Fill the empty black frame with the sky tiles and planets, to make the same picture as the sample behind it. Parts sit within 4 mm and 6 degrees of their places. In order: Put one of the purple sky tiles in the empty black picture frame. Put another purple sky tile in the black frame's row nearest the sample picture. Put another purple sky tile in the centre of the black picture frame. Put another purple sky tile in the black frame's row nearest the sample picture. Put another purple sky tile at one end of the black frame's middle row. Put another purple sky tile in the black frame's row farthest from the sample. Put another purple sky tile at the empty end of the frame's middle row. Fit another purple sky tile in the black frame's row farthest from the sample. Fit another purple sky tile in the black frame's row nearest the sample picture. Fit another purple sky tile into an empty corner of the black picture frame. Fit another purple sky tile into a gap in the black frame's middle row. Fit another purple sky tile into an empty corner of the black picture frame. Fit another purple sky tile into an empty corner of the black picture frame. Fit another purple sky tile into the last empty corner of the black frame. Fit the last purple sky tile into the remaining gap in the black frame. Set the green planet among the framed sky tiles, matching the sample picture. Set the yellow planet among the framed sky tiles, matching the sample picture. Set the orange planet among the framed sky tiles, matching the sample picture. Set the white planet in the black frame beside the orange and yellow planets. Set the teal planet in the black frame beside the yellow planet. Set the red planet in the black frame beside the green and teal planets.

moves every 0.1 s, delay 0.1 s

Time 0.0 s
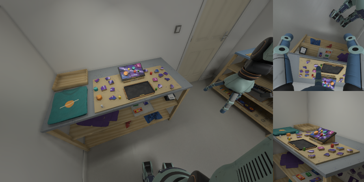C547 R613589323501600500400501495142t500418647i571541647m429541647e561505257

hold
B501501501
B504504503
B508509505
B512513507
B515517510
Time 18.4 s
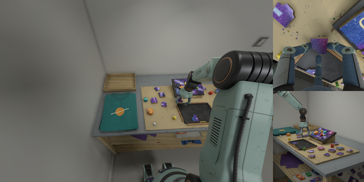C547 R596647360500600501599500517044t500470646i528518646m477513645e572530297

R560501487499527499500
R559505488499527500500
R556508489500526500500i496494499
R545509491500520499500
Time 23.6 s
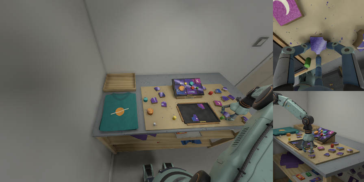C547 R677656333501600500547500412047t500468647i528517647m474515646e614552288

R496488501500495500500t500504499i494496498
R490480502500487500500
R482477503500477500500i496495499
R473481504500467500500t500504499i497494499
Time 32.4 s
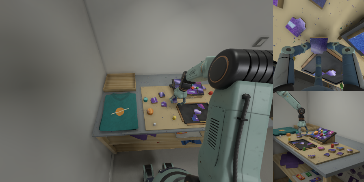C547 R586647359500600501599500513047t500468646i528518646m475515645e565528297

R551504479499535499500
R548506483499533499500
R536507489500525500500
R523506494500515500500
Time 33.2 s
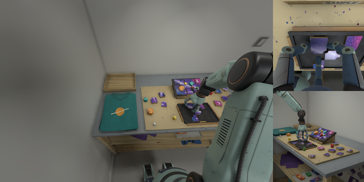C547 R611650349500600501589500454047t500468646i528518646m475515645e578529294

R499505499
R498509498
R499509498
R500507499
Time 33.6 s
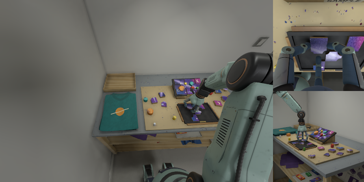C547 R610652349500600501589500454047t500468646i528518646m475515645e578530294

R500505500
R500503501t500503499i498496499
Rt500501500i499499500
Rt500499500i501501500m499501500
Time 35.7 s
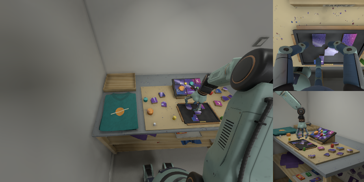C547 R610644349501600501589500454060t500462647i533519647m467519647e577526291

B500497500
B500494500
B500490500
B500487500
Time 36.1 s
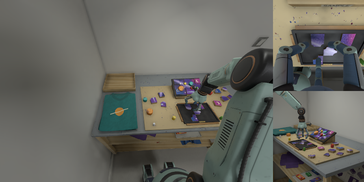C547 R610644349501600501589500454060t500462647i533519647m467519647e577526291

B500484500
B500481500
B501478500
B501475500
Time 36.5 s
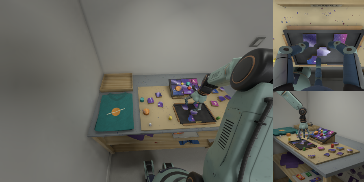C547 R610644349501600501589500454060t500462647i533519647m467519647e576526291

B501472500
B500470500
B500469500
B501467500
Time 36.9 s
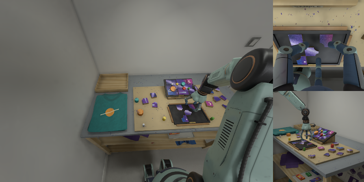C547 R610644349501600501589500454060t500462647i533519647m467519647e575526291

B501465500
B501464500
B501463500
B500462500
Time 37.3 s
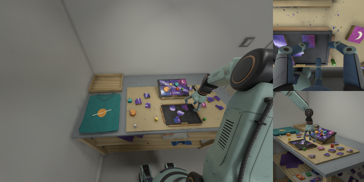C547 R610644349500600501589500454060t500462647i533519647m467519647e575526291

B500461500
B501461500
B501460500
B501461500
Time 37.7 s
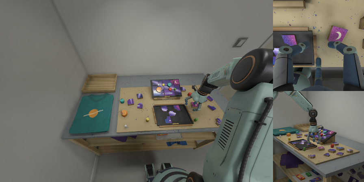C547 R610644349501600501589500454060t500462647i533519647m467519647e575526291

B501462500
B501463500
B500464500
B500466500
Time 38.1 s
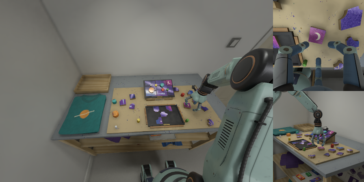C547 R610644349500600501589500454060t500462647i533519647m467519647e575526291

B501467500
B501469500
B501471500
B500473500
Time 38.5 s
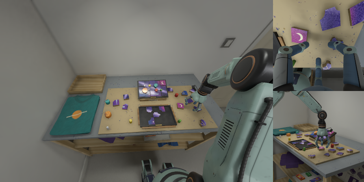C547 R610644349500600501589500454060t500462647i533519647m467519647e575526291

B500476500
B500479500
B501482500
B501485500
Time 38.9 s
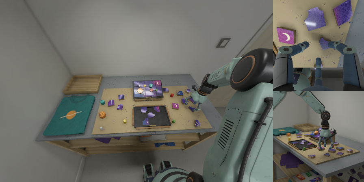C547 R610644349500600501589500454060t500462647i533519647m467519647e576526291

B500488500
B500491500
B500494500
hold
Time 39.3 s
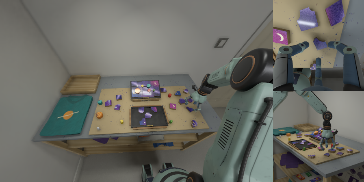C547 R610644349500600501589500454060t500462647i533519647m467519647e576526291

hold
hold
hold
hold
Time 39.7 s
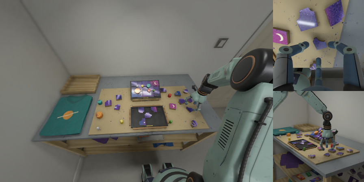C547 R610644349501600501589500454060t500462647i533519647m467519647e577526291

R505500509500494500500
R511501519500487500500t500499500i501500500
R520504533500477500500
R525506542500470500500
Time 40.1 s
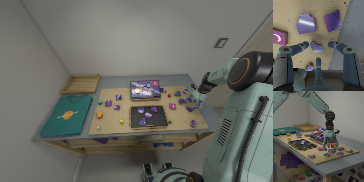C547 R614645355500600501594500467060t500462647i533519647m467519647e578529293

R522507537500474500500
R514507525500483500500
R507504512501491500500
hold
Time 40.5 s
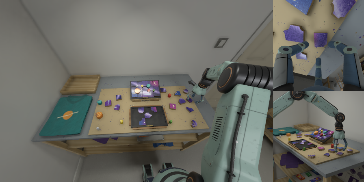C547 R622647368500600500600500500061t500461647i534519647m467519647e584542302

hold
hold
R501507500500501499500
R503515500500502499500
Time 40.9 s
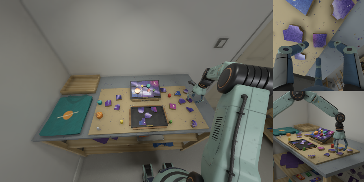C547 R622648369500600501600500501061t500461647i534519647m467519647e585542303

R503518500
R502516500t500501500i499500500m501499500
R500512500t500504499i495498499m505497498
R500506500t500505500i496498500m505497500
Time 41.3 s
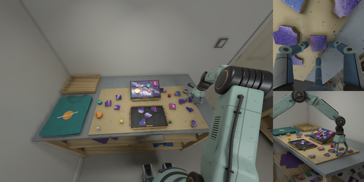C547 R623655369501600500600499499060t500461647i533519647m467519647e586546305

Rt500510500i496498500
Rt500504501i497498501m503498501
Rt500504500i496498500m504498500
Rt500501499m503498499
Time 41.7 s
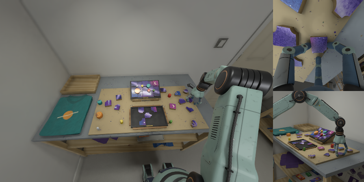C547 R623656369501600501600499499049t500468647i530518647m472516647e586547305

Rt500503499i496497499m504498499
R499499500t500504499i495496498m504498499
R498494500500498500500
R497488499500495500500t500504499
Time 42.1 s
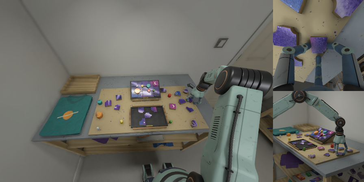C547 R623655369501600501600499499045t500469646i528517647m476513646e586546305

R491482496500485500500i497495499
R483480493500473500500
R476486490499463500500
R471493488499457500500
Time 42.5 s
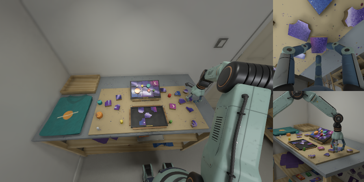C547 R617648367501600501596499529044t500469647i528517647m478513646e583540302

R470497487499454500500
R470499487500454500500
R470500487499453501500
R470500487499454501500
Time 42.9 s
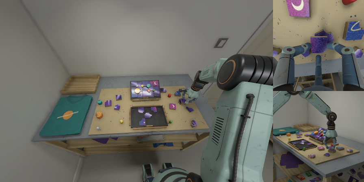C547 R604647361501600501555498583044t500469647i528517647m478513646e576533298

R471500488500454500500
R470500487500453500500
R470500487499453500500
R470500487499453500500
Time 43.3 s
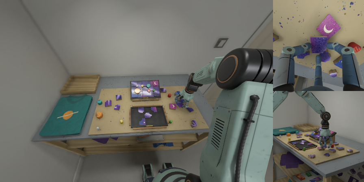C547 R591647356501600501488499599044t500469647i528517647m478513646e569527295

R470500487499453501500
R470500487499453501500
R470500488500453500500
R470500488500453500500
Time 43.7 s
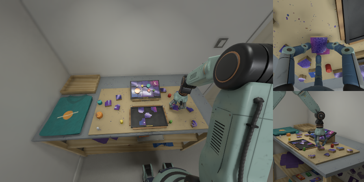C547 R578647350501600501426500568044t500469646i528517647m478513646e563523291

R470500487499453500500
R470500487499454500500
R470500487499454501500
R470500487500453501500
